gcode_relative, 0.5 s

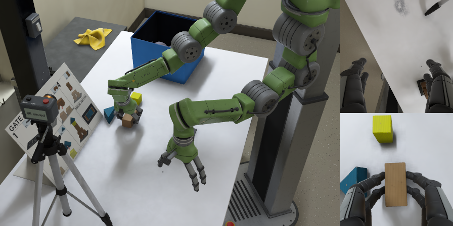R 533 -214 37, -21 -30 -93, -80 60 -1, 38, tips 18 -28 146, 18 25 146, -18 26 147, -18 -28 147. L 480 313 250, 0 0 -100, 54 -84 0, 126, tips 18 74 147, 18 -74 147, -18 -74 147, -18 74 147. Base. Camera 786 1124 1297, -23 -70 -67, -95 30 1

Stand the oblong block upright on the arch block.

T1 G91 G1 X-37.0 Y33.7 Z49.5 A5.7 B-18.5 C-14.2 S22.9
T2 G91 G1 X-0.4 Y0.1 Z0.2
